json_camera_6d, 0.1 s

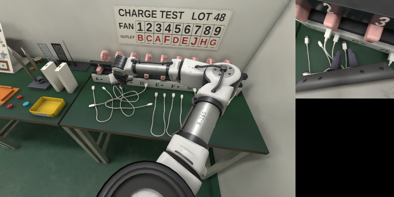R -152 -82 747, -20 23 95, 92 -29 26, 21. Base. Camera 1343, 0 -66 -75
{"arm": {"position": [-0.152, -0.082, 0.747], "rotation": [-0.338, -0.928, 0.154, 0.920, -0.291, 0.261], "gripper": 0.021}, "base": [0.000, 0.000, 0.000]}

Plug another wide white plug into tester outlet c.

{"arm": {"position": [-0.153, -0.082, 0.751], "rotation": [-0.336, -0.927, 0.164, 0.922, -0.289, 0.258], "gripper": 0.021}, "base": [0.000, 0.000, 0.000]}
